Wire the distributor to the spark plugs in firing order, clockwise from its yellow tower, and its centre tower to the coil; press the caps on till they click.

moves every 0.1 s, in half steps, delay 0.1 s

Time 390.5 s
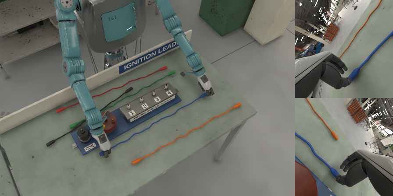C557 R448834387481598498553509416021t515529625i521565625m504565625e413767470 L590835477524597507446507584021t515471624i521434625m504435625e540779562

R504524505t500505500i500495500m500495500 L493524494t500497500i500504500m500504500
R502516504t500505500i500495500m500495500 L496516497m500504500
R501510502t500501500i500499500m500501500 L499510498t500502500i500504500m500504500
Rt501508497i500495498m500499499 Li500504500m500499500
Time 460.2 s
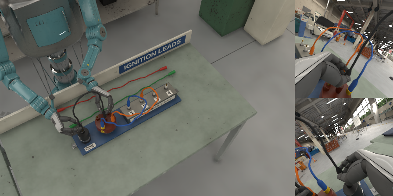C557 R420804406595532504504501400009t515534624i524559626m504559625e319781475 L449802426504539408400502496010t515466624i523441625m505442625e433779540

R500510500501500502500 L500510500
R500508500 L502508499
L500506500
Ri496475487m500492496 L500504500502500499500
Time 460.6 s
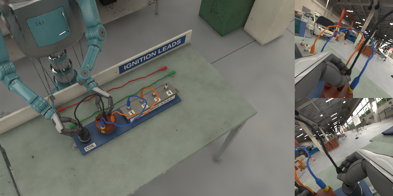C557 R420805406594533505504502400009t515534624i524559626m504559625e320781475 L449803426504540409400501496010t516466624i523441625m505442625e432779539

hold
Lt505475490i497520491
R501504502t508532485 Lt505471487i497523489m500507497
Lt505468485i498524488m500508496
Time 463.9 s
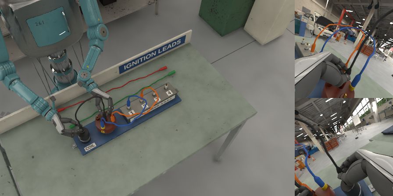C557 R420808406594534505504502400009t514536623i521560626m506559624e320781475 L449806426504541409400502496009t516463623i522439626m503441625e435777538

Rt501500500i501500500m501500500 Lt501500500i501500500m500499500
Rt501499500i501501500m501501500 Lt501501500i504499500m499498500
Rt501499499i500502500m501502500 L502500499t501501499i501498500m499497500
Rt501499499i500502500m500503500 Lt501501499i501498500m500497500
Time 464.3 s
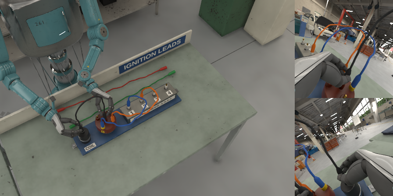C557 R420807406594533505504502400013t514533624i521562626m506560624e320781475 L449806426504541409400502496013t516467624i521437626m503440625e435777538

Rt501497499i500504500m500505500 Lt500504500i501496500m500495500
Lt500504500i501498500
Rt500495500i500503499m500504500 Lt499505501i500498500m501497500
R498500501t500497501i500501500m499501501 L498498505t499503501m501498500
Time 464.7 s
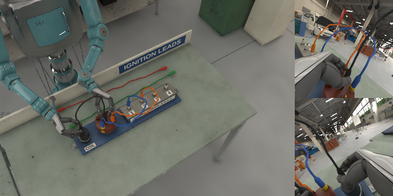C557 R420807406594533505504502400020t515530623i521566626m506565624e320781474 L450806426504541409400502496021t516471624i522434626m503435625e435776538

R494500501 L496494511
R489498501 L497488521
R487494500m499500500 L498480532
R484494499t501500501 L496468546
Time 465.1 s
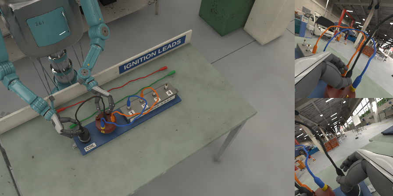C557 R419807406594533505504502400024t514527624i521566626m505566625e319781475 L449804429504541409400502496025t515473625i522434626m504433625e437778540

R482492500 L494458556502500499500e534516548
R479488499 L501452564503502496500e543510553
R479484499 L513452565508506494500e550504554
R479478501 L535458563514510491500e562492555
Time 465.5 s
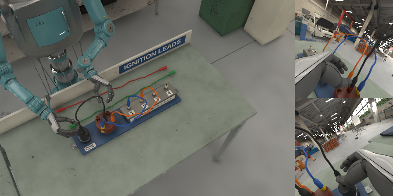C557 R415804405594533505504502400024t515527625i521566626m504566625e315781475 L449795441504543410400503497025t515473625i522434626m504433625e443781550

R479474503 L555466560521514488500e573480556
R479470508 L576474557526516485500e583464558
R476476516 L588480555528518484500e587452558
R475478523 L595482555530520484500e585442562
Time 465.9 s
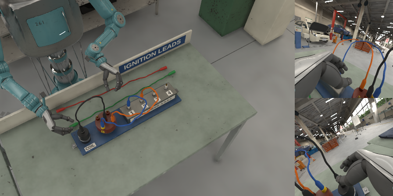C557 R410799407594533505504502400024t515527625i521566626m504566625e310782477 L461789454500557418401512508025t515473625i522433626m504433625e458777562

R477484531 L595482555530520484500e578436561
R477486535 L593480555530520484500e570430558
R478488537 L592482554530518484500e560428556
R480488532 L583484549528516484500e546432549
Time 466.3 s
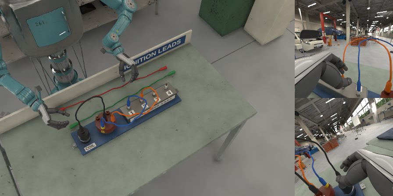C557 R406796412594533505504502400024t515527625i521566626m504566625e305786482 L478786465497572430405519524025t515473625i522433626m504433625e475764575

R482490528 L571486542523514487500
R485494520 L550490530516510492500
R491498513 L531494518511506495500
R496498506 L515498508505504497500
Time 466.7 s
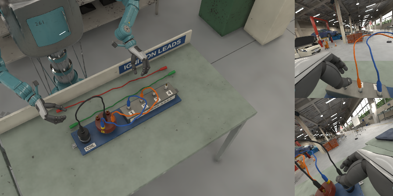C557 R402793419594533505504502400024t515527625i521566626m504566625e301787487 L494783475497583444410523538025t515473625i522433626m504433625e482752583

hold
hold
hold
B500503500
B500512500
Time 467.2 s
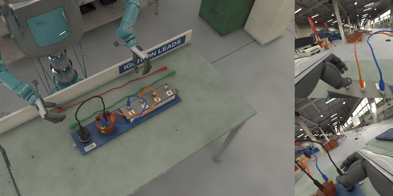C557 R401793419594533505504502400024t515527625i521566626m504566625e300787488 L495783475497584445411523539025t515473625i522433626m504433625e483751585

B500525500
L506502504500500500500 B500538500
B500548501
B500556501
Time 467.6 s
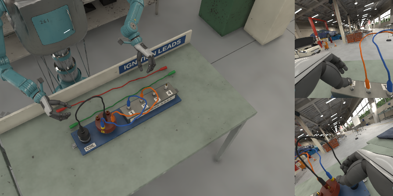C557 R409793424594533505504503400024t515527625i521566626m504566625e308787493 L503783480498584446411523539025t515473625i522433626m504433625e491751590

B500561500
B500563500
B500561500
B500557500
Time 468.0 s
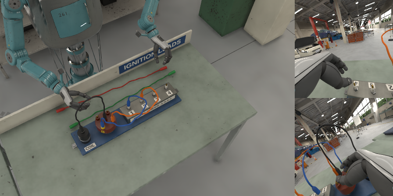C557 R432793438594533505504502400024t515527625i521566626m504566625e330787507 L525783495498584446411523539025t515473625i522433626m504433625e513751604

B499551500
B499542501
B500531501
B500518500
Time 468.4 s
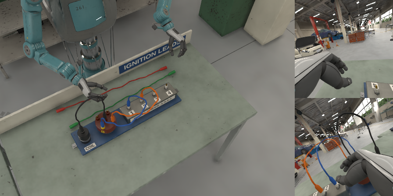C557 R451793451594533505504502400024t515527625i521566626m504566625e349787519 L545783507497584445411523539025t515473625i522433626m504433625e532751616

hold
hold
hold
hold
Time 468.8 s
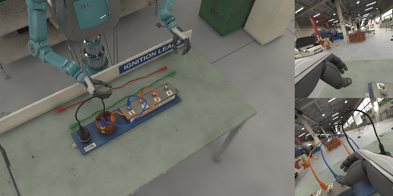C557 R455793453594533505504502400024t515527625i521566626m504566625e353787522 L548783509498584445411523539025t515473625i522433626m504433625e536751619

hold
hold
hold
R494500496497500504500t500499500m500501500 L500502500502502499500t500503500i500497500m500497500
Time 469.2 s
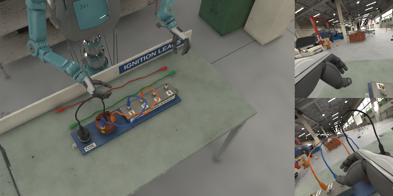C557 R455793453594533505505502400024t515527625i521566626m504566625e353787522 L548783509498584445411523539025t515473625i522433626m504433625e535751619

R488502494495498509500 L501504502505504497500
R479502488493496514500 L500508504509506496500t500502500
R470504483490494520500 L498510505512508492500
R461504479487494528500 L499512507515510490500
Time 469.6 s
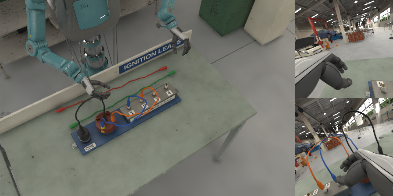C557 R452794452592539505506500400025t515527625i521566626m504567625e351786520 L548784510498586448412523542030t515475625i522431626m504431625e536750618

R456506477486492531500 L498514510517510490500
R455506475484492532500 L498516510520512491500
R455506475484492532500 L497516508520512491500
R456506477485492534500 L499514507519512489500
